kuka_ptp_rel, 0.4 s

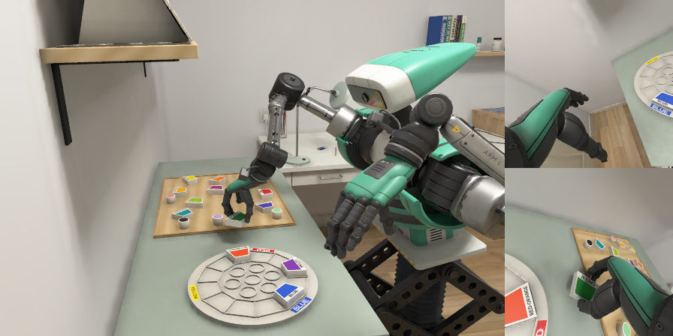R joints 135 25 -121 115 82 -87 126, 491 -95 81, 0 -1 -100, 73 -68 0, 40, tips 15 19 124, 23 74 125, 6 74 125, -10 42 56, -22 42 51. L joints 123 106 -65 135 92 -100 43, 336 386 255, 0 0 -100, -96 -29 0, 96, tips 15 12 123, 21 -106 124, 4 -106 125, -13 -107 122, -28 -104 102. Torso joints 185. Base. Camera 585 939 570, -12 -94 -32, -99 14 -2

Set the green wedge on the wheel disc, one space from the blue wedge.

R: PTP_REL {A1 -2.18, A2 -4.14, A3 2.91, A4 -1.75, A5 -6.44, A6 12.00, A7 -17.04}
R: GRIP(25.6)
L: PTP_REL {A1 -0.08, A2 0.14, A3 -0.15, A4 0.11, A5 -0.08, A6 0.17, A7 -0.02}
SET_torso({t1 0.8})
